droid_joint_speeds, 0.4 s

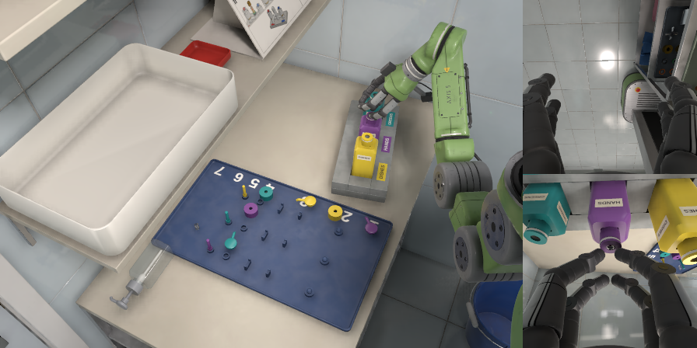R joints 59 17 55 55 159 145 -23, 469 -578 1020, 55 15 -82, -26 97 0, 11, tips 18 -13 148, 18 14 148, -18 9 146, -18 -9 146. L joints 23 -17 84 43 56 -143 123, 468 359 883, 0 0 -100, 0 -100 0, 126, tips 18 74 147, 18 -74 147, -18 -74 147, -18 74 147. Torso joints 669. Base. Camera 189 321 1873, 37 -52 -77, -86 -51 -7

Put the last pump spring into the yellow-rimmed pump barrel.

[0.00, 0.00, 0.00, 0.00, 0.00, 0.00, 0.00, 0.85, 0.000, -0.006, -0.002, 0.000, 0.008, -0.004, 0.000, 0.015, 0.002, 0.000, -0.015, 0.000, 0.00, 0.00, 0.00, 0.00, 0.00, 0.00, 0.00, 0.00, 0.000, 0.000, 0.000, 0.000, 0.000, 0.000, 0.000, 0.000, 0.000, 0.000, 0.000, 0.000, 0.000, 0.000, 0.000, 0.000]
